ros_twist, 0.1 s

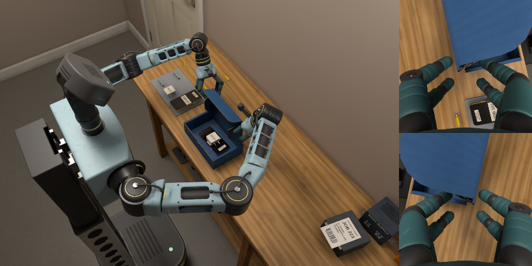R 551 -108 174, -5 47 -88, 97 22 7, 36, tips 18 -26 132, 19 26 131, -19 25 131, -19 -26 131. L 552 121 173, -4 -48 -88, -97 23 -7, 36, tips 19 27 131, 19 -26 131, -19 -26 131, -19 26 131. Base. Camera 26 -693 1252, 28 50 -82, 85 -53 -3

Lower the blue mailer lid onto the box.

right_twist: {linear: {x: -0.056, y: 0.001, z: -0.017}, angular: {x: -0.02, y: -0.21, z: 0.11}}
right_gripper: {position: 0.035}
right_thumb: {thumb_x: 0.000, thumb_y: 0.000, thumb_z: 0.000}
right_index: {index_x: 0.000, index_y: 0.000, index_z: 0.000}
right_middle: {middle_x: 0.000, middle_y: 0.000, middle_z: 0.000}
right_ring: {ring_x: 0.000, ring_y: 0.000, ring_z: 0.000}
left_twist: {linear: {x: -0.056, y: -0.001, z: -0.017}, angular: {x: 0.02, y: -0.17, z: -0.02}}
left_gripper: {position: 0.036}
left_thumb: {thumb_x: 0.000, thumb_y: 0.000, thumb_z: 0.000}
left_index: {index_x: 0.000, index_y: 0.000, index_z: 0.000}
left_middle: {middle_x: 0.000, middle_y: 0.000, middle_z: 0.000}
left_ring: {ring_x: 0.000, ring_y: 0.000, ring_z: 0.000}
cmd_vel: {linear: {x: 0.000, y: 0.000}, angular: {z: 0.00}}
